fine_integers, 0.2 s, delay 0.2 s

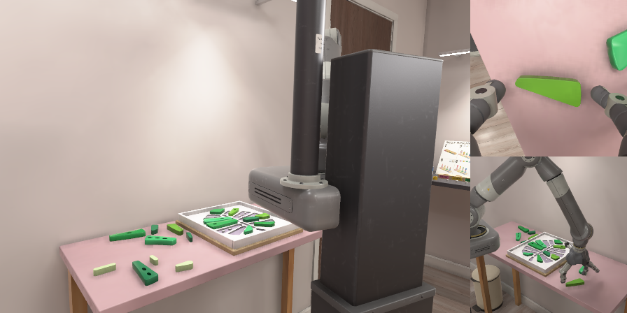R 450 -297 904, 2 17 -99, 100 -8 1, 103, tips 0 -64 176, 30 125 157, 0 62 178, -30 124 157. Base. Camera -535 515 1259, 91 -41 -12, -41 -91 1
44971,-29713,90401,-22242,-20506,-1975,10342,0,-6431,17618,3035,12513,15659,0,6241,17847,-3034,12433,15711,0,0,0

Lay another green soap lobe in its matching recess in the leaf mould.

44957,-29677,87659,-22272,-20508,-1980,10364,0,-6432,17608,3034,12507,15665,0,6275,17845,-3034,12424,15720,5,3,-3
